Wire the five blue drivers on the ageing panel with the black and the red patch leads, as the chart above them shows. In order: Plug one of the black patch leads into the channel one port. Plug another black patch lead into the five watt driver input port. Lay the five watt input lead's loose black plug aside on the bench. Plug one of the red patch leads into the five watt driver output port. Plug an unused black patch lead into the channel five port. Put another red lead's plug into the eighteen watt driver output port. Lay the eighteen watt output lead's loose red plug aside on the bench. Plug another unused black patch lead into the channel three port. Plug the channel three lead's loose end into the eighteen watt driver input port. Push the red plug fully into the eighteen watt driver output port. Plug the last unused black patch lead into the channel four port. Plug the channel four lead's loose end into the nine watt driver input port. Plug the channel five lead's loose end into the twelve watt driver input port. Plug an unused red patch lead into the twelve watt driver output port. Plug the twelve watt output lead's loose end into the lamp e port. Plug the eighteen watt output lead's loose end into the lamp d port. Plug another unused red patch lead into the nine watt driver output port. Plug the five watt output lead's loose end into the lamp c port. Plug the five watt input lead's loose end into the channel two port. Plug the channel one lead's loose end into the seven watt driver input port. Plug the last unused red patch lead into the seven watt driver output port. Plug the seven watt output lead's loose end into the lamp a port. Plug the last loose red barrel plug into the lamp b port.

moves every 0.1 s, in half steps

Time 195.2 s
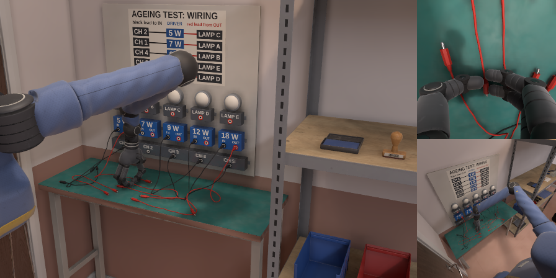C518 R414706696491600503435496424004t500484658i515506659m485515660e476562617

Rt500512494i500491496m500490496
Rt500510495i500492496m500491496
R499498498
R499488498t500510495
R498470499t500509495i500493497
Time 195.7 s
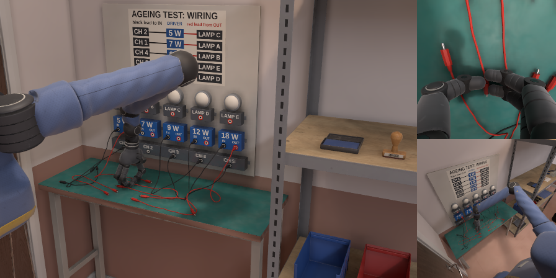C518 R414705696491600503435496424000t500487658i515505659m485514660e476562617

R496450499t500507497i500494498m500493497e502470491
R496448499t500507496m500492497e502470491
R498460499e502482493
R498478499i500493496e499490498
hold
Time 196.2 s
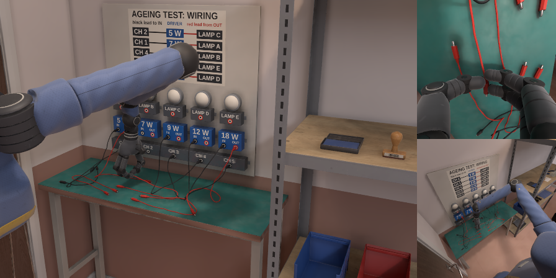C518 R414695696491600503435497424000t500486658i515505660m485513660e477555615

hold
R498498499
hold
R499486496
R504470493
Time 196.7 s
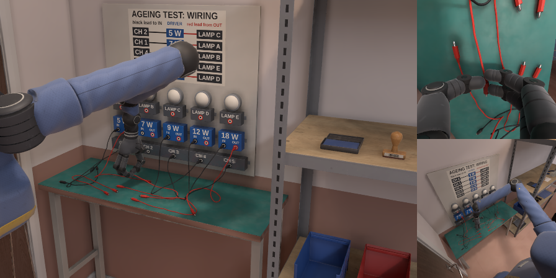C518 R414693696491600503435497424000t500486658i515505660m485513660e477554614

R511444488500504500500
R519414480500510500500
R524394476498522501500t500509495m500492496e526444447
R526388474498536501500t500510494i500492495m500491495e524446445
R535386471498548501500t500511494i500491495m500490495e529452435
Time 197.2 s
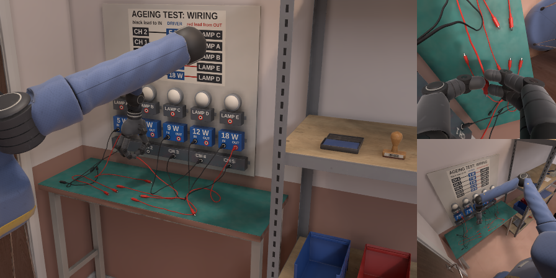C518 R421668690492600505420496440000t500486658i515505659m485513660e483542602

R557384465497554503500t500512493e539458418
R584394457497558503500i500491495m500489494e546468406
R607416453497560503500e550482398
R615444453497558505500e547498403
R617466456497558505500e543512411
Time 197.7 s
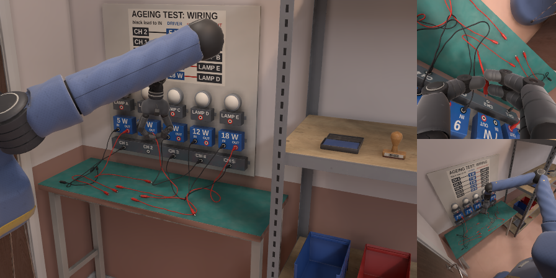C518 R448646678491599509401492491000t500487659i515504659m485513660e496534575

R617478458497558503500e539520418
R614482461497556503500e534522424
R611488466497556505500e530524431
R606496476499552502500e523524448
R589512500499540502500e513524480
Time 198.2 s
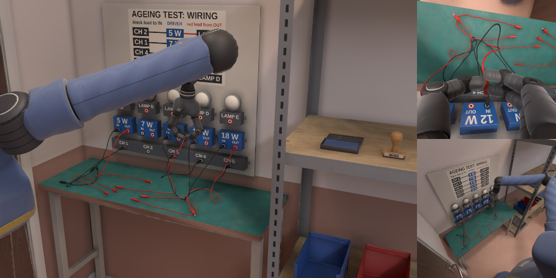C518 R479643670492599512410488541000t500487659i515504659m485513660e504539554

R567534531498524501500
R548550553499512498500
R532554562
R521546552
R512530536e492516538
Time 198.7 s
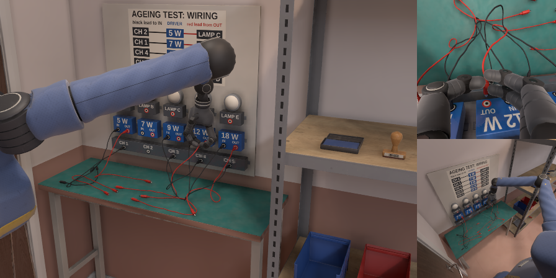C518 R491657683492599511414488549000t500487659i515504659m485513660e503546565

R505514519e494508523
R500504506
Rt500511494i500492496m500490495
Rt500509495i500493497m500492496
hold
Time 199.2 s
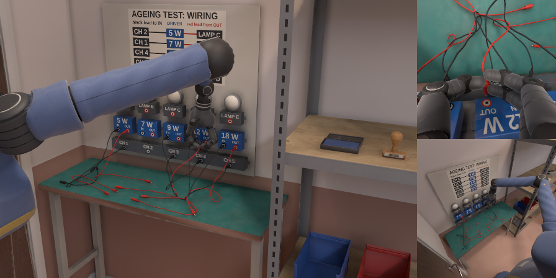C518 R492658685493599512413488549000t500487659i515504660m485513660e503546567

hold
hold
R496496499
hold
R496496499
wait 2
R499496502
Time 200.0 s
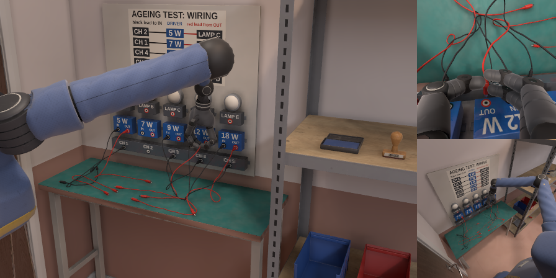C518 R492658685493599512413488549000t500487659i515504660m485513660e503546567

R502496508500498500500
R505496511
R505496511500498500500
R503496512
R503496510
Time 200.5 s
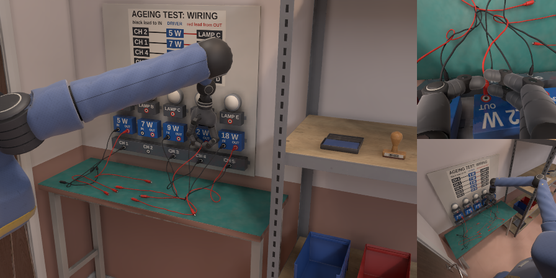C518 R493658688492599512413488547000t500487659i515504660m485513660e502547570

R503496510
R503496512
R503496512
R504494513t500510494i500493496m500491495
R504494513t500511493i500492495m500490495
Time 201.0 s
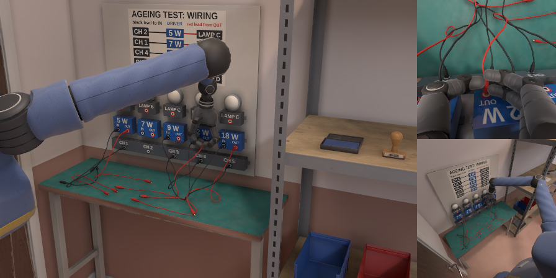C518 R495658691492599511413488547000t500486659i515504660m485513661e501547573

R504494513t500513492i500491495m500489494
Ri500491495m500488494
hold
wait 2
R499496504t500511493i500493496m500490494
R499496502t500503496i500503498m500498496
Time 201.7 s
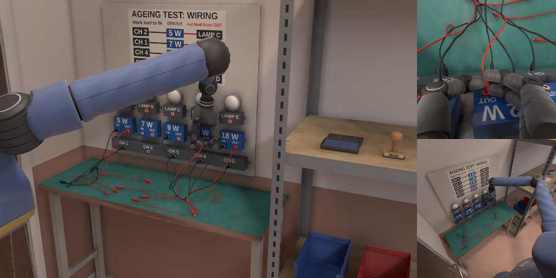C518 R495658691493599512413488547000t500486659i515504660m485513661e500547574

Rt500493500i500513499m500507498
R498496501t500490500i500513500m500509499
Rt500489501i500517502m500510501
Rt500494500m500509501
R495486497500500500500t500498500i500506501m500507501
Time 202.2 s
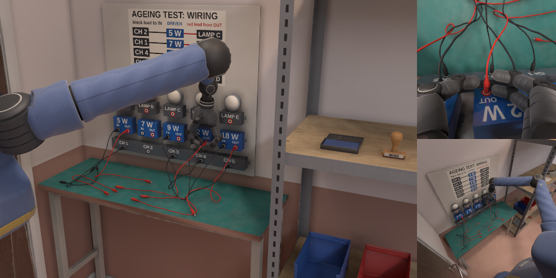C518 R495658692493599512413488547021t500476659i515520660m485520660e500547573

R491478492i500501500m500506501
R485474477t500501500e504490484
R477474457m500499500e510488464
R465480429m500497500e520496440
R453494409500498500500i500499500m500496500e525504426
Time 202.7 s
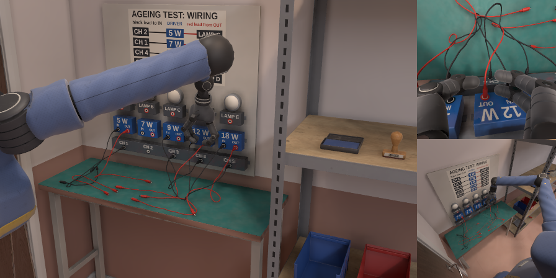C518 R490653682493599512413488547025t500476659i515523660m485525660e503544563

R437506418500488500500
R422516439498474499500
R404528477499458496500
R391536510498446494500e485500556
R389538527500440494500e476496575
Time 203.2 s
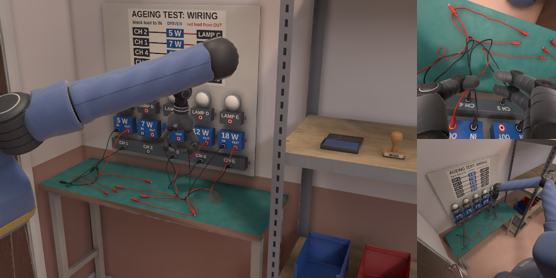C518 R468659671493599511402491519024t500476659i515522660m485523660e504545561

R388540530501438496500e473502580
R387542526501436496500e470506583
R387540528503436495500e464504585
R385540529503438497500e459506589
R388540530501438498500e455508590
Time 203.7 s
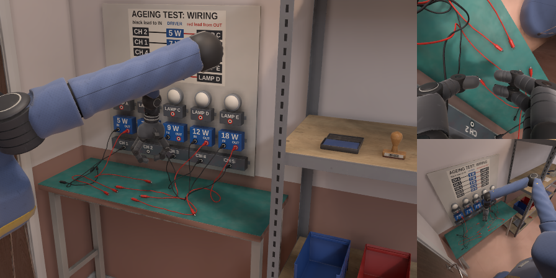C518 R437672679493599507409496459024t500476659i515522660m485523660e494544585

R388540530501438498500e451510589
R388540530503438497500e444512589
R394536528503440497500e441512585
R401534524504444499500e441516579
R426526519502460499500
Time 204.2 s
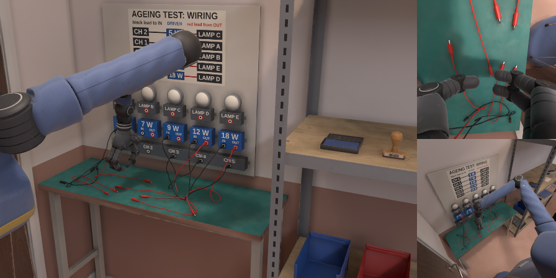C518 R407683687492600504447499415024t500476659i515522660m485523660e477545611

R455514511502476499500
R480504502502488501500
R493500498
R498498499
hold
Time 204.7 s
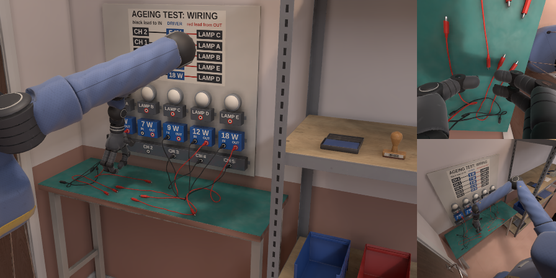C518 R401685689492600504457500410024t500476659i515522660m485523660e474547615

R498498499t500499500
R503508495498498499500t500502499i500498499m500497499
R508522491498496499500t500502500i500498500m500498500
R517544487496494501500t500503499i500497499m500497499
R525560485494492502500t500499500i500500501m500499500e509538504
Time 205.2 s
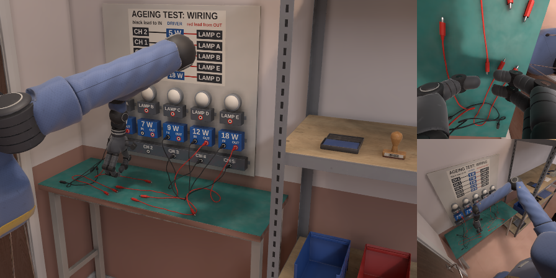C518 R404691687492600501460498408020t500478658i515521660m485520660e475550615

R523564485494492502500t500500501i500500501e504536507
R514554490496494501500t500500501i500501500m500501500
R507538496498496501500
R501520502
R502508508
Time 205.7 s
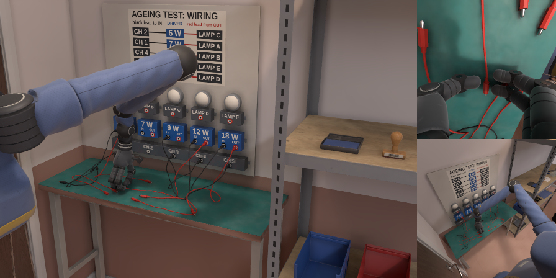C518 R408705685490599497465494407020t500478659i515521660m485521660e475558617

R504500515
R506498521i500499500
R507498523
R505498519
R501496512
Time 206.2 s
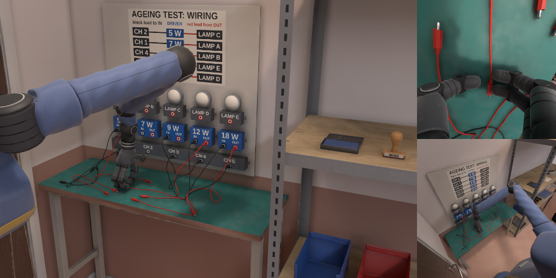C518 R410705690490599497465494407020t500478659i515520660m485521660e474559619

R499496502m500499500
hold
R497498497
hold
hold
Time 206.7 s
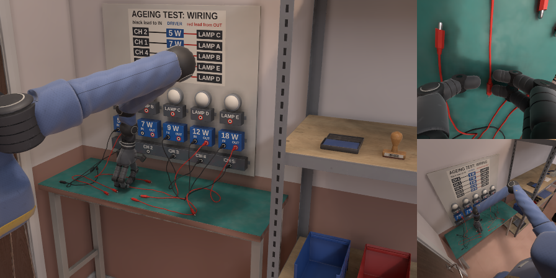C518 R410705691490599498465494407019t500478659i515520660m485520660e474559619

hold
hold
R492498494504498499500
R487500489
R487504491504498499500
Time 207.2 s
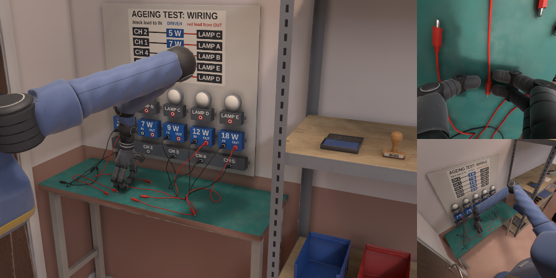C518 R409705690491600499465496406019t500478659i515520660m485520660e474559618

R491508496
R495506497
Ri500501501
Rt500504500i500496501m500495500
hold
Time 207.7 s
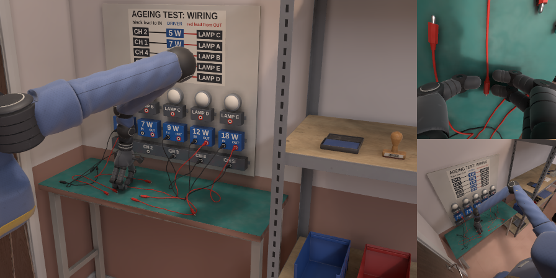C518 R408706690491600500466497406017t500479658i515519659m485519660e474559619

Rm500495500
Rt500503500i500496501m500495500
Rm500495500
Rt500503501i500497501m500499500
Rt500498501i500497501m500501500
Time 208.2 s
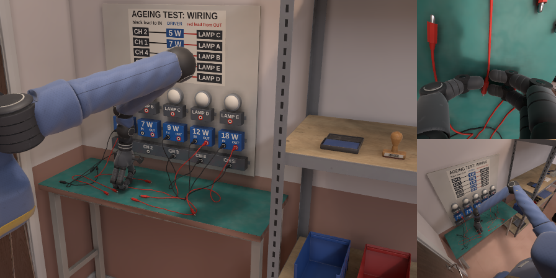C518 R408706690491600500466497406007t500484658i515514659m485512660e474559619

Ri500497502
Ri500497501
Ri500497501
Ri500497501
Ri500497501
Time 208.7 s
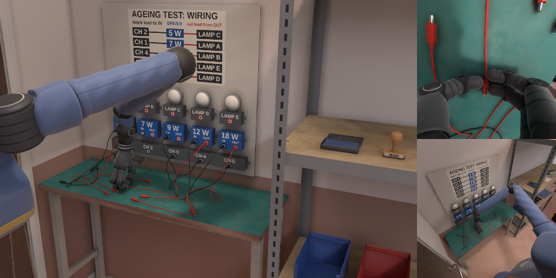C518 R408706689491600500466497406006t500483658i515509659m485514660e474559619

Ri500497502
Ri500497501
Ri500497501
Ri500496501
hold
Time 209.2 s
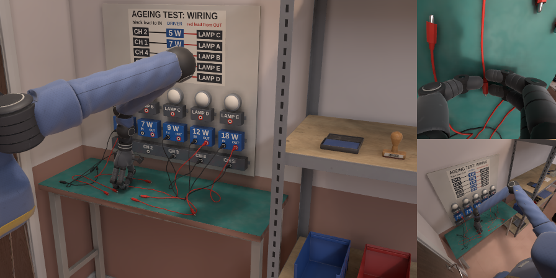C518 R408706689491600500466497406005t500482658i515506659m485514660e474559619

Ri500496501
Rt500505499i500499500m500496499
Rt500509496i500496497m500493496
Rt500513494i500493496m500490495
Ri500492496m500490495
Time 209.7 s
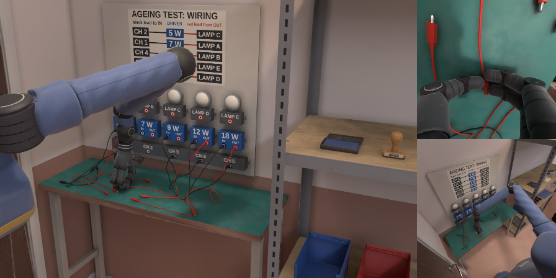C518 R408706689491600500466497406002t500485657i515505658m485513660e474559619

R499498498
R499488498
R498470499i500492496e499482496
R496450499t500508496i500494497m500492497e500468492
R496446499
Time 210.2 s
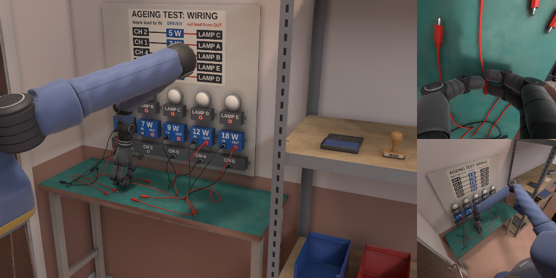C518 R408700689491600500466497406001t500485658i515505659m485512660e474555617

R498460499
R500478500i500493497
R500490500
hold
hold
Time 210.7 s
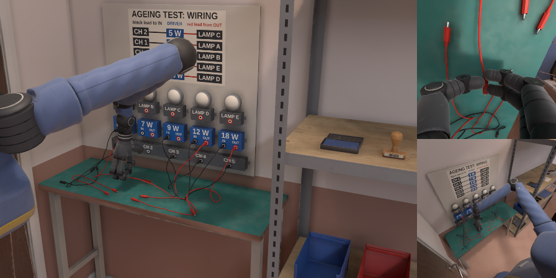C518 R408695689491600500466497406001t500485658i515505660m485512660e475552616

R498476499500502500500
R498452499499508498500
R501420496499518498500e505458480
R510396493498530499500t500509495i500493496m500492496e508446469
R538396487497542497500e524454452
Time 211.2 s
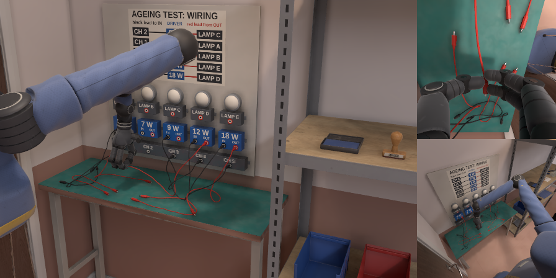C518 R410679689492600501453497412001t500485658i515505660m485512660e476542610

R566416475497548497500t500511494i500492495m500491495e536466438
R593432467498550499500t500512494i500491495m500490495e547476424
R606444462496550499500t500512493i500490494m500489494e551484417
R609450460495550497500e548492420
R609450461497550497500t500512493e543492419
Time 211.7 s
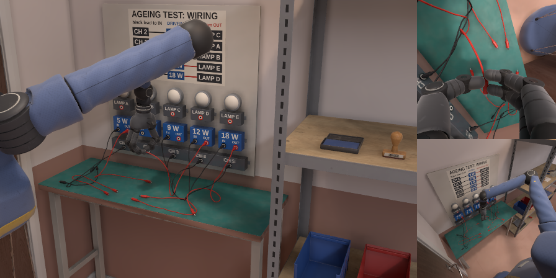C518 R435661680494600502418496443000t500486658i515505660m485512661e489535588

R607450461499550496500e539492418
R607450461499548496500e534496424
R609450461497550497500e531498427
R609450461497550497500e526498430
R609450461499550496500e522498431
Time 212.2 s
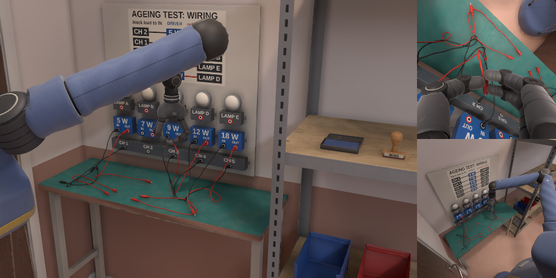C518 R467647669497600503401498488000t500486659i515505660m485512661e499533564

R607452461499550496500e519500436
R610450462499550496500e517500441
R608450463499548496500e514502448
R606452470501546496500e506490457
R598458485501542496500e494472479
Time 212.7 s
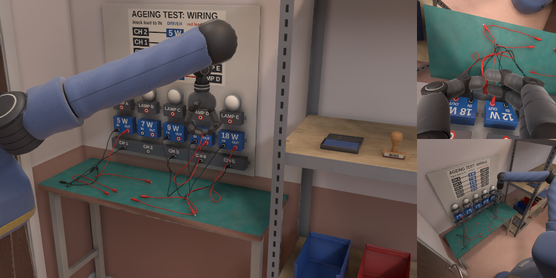C518 R497635659500600504406499534000t500486659i515505660m485512661e503532547

R579468513499530498500e486476516
R558480542499516498500e485488548
R542490561499506496500e483496565
R530494562i500491495m500490495e482500569
R519496546i500490494m500489494e484502554
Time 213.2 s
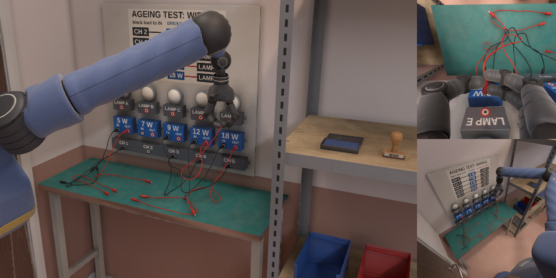C518 R514630670502600504412500548000t500486659i515504660m485512660e499528558

R510496528t500511494i500491495m500490495
R503496512t500510494i500492496m500491495
R499496502t500509495i500493496m500492496
hold
hold
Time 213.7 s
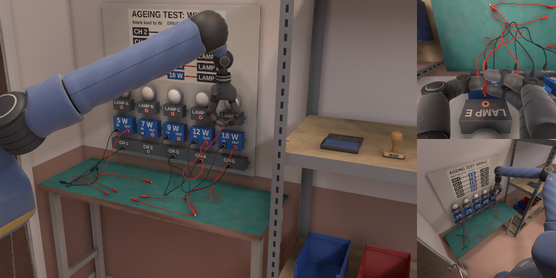C518 R516630673502600504412500548000t500486659i515504660m485511660e497527562

R497496503
R500496506
R503496510
R504496513
R503496512500498500500
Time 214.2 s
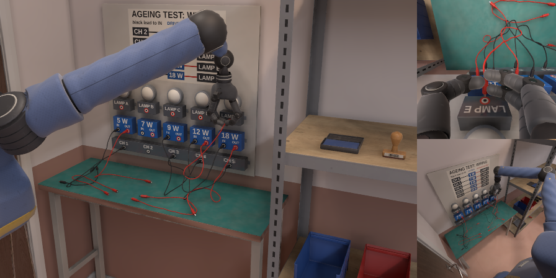C518 R517630676502600504412500548000t500486659i515504660m485511660e497528565

R503496510
R502496508500500500500
R502496508
R501496510
R501496512
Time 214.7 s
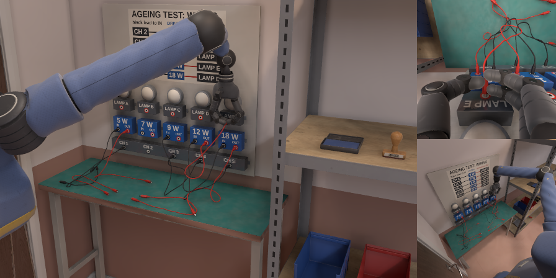C518 R518630679502600503412500547000t500485659i515504660m485511661e496528568

R501494512t500510494i500492496m500491495
R504494513t500512493m500490495
R504494513t500513492i500491495m500489494
R504494513i500490495
Rt500514491m500488493
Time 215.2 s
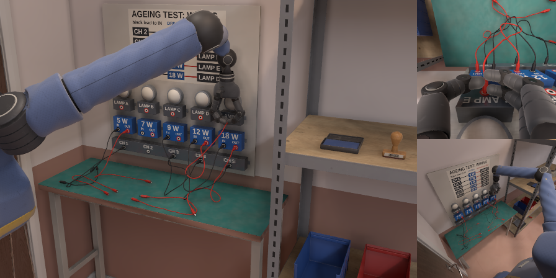C518 R519630681502600503412500547000t500485660i515504660m485511661e495528571

Ri500490494
hold
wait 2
R499496504t500512492i500492495m500490494
Rt500504496i500503498m500499496
R499496502t500494500i500512499m500508498
